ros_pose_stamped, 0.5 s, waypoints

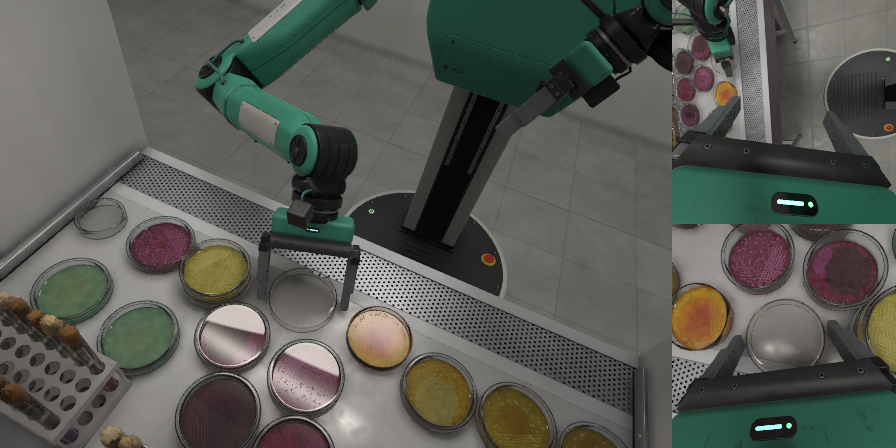R 622 -139 836, 54 19 -82, 33 -94 1, 110. L 355 41 1049, 23 -45 -86, -91 21 -35, 110. Camera 923 -17 1395, -61 -19 -77, -42 90 11
right_pose: {position: {x: 0.6224, y: -0.1394, z: 0.8361}, orientation: {x: -0.939, y: -0.163, z: -0.298, w: 0.048}}
right_gripper: {position: 0.1099}
left_pose: {position: {x: 0.3554, y: 0.0410, z: 1.0490}, orientation: {x: 0.571, y: -0.778, z: 0.257, w: 0.043}}
left_gripper: {position: 0.1100}

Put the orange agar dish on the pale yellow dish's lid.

right_pose: {position: {x: 0.6224, y: -0.1271, z: 0.8659}, orientation: {x: -0.938, y: -0.171, z: -0.298, w: 0.051}}
left_pose: {position: {x: 0.3552, y: 0.0408, z: 1.0492}, orientation: {x: 0.571, y: -0.778, z: 0.257, w: 0.042}}
